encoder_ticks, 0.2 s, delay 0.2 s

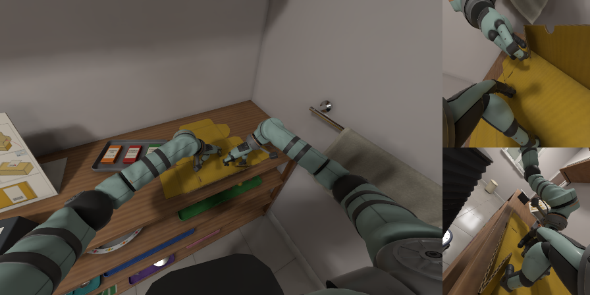R joints 38 43 -29 87 120 -88 -38, 469 -163 899, 0 18 -98, -1 98 18, 25, tips 14 14 90, 13 66 91, 5 37 62. L joints 60 13 -54 67 69 -61 1, 539 -80 873, 16 4 -99, -37 93 -2, 81, tips 13 10 102, 18 -89 104, 4 -90 105. Torso joints 292. Base. Head -13 43. Camera 111 -19 1420, 66 -17 -74, -23 -97 2
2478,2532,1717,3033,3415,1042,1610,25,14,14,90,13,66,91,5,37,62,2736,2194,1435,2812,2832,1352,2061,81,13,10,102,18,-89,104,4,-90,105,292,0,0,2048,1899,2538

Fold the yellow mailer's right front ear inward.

2513,2533,1729,2952,3439,1025,1588,25,15,14,91,13,66,91,5,37,63,2733,2188,1433,2796,2830,1360,2052,73,17,5,103,18,-89,104,4,-82,107,291,0,0,2048,1899,2538
